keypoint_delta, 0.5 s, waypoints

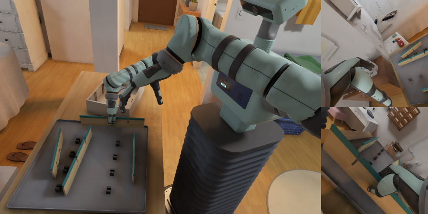R -155 693 776, 0 100 0, 4 0 -100, 0, tips 13 32 104, 17 45 106, 3 46 105. L -10 306 421, 0 100 0, 92 0 38, 81, tips 13 10 103, 18 -89 104, 3 -90 105. Base. Camera 749, 7 59 80, 99 -12 0

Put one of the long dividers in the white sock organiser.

R495401526505500505496500496t502513495i499490496m500496498 L500500500 B500500500
